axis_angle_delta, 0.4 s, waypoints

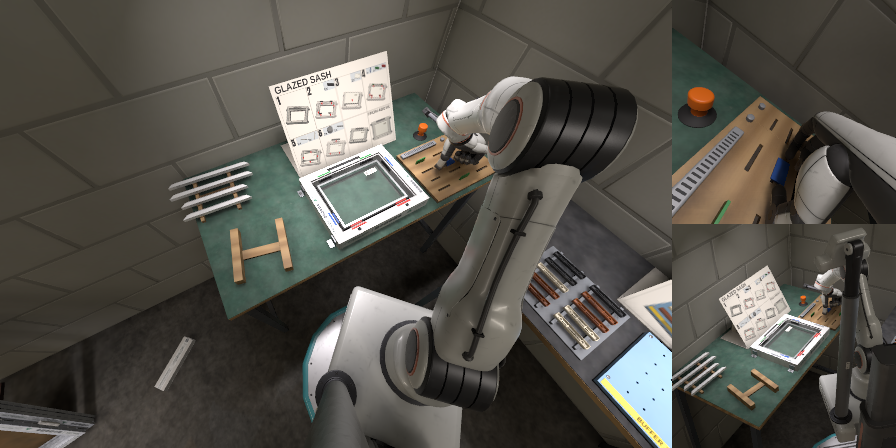R 743 -21 14, 1 1 -100, 75 -66 0, 29, tips 23 31 157, 23 102 158, 9 62 105, -14 57 94, -30 55 85. Base. Camera 4 177 698, 46 15 -87, 32 -95 0

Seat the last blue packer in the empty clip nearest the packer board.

position: 0.0 0.0 -0.1; rotation: -0.02 0.94 -0.33 0.3; gripper: 0.3; thumb: 0.2 1.1 -0.2; index: 0.1 -1.3 -0.2; middle: 0.0 0.0 0.0; ring: 0.0 0.0 -0.1; little: 0.0 0.0 0.0
base: 0.0 0.0 0.0
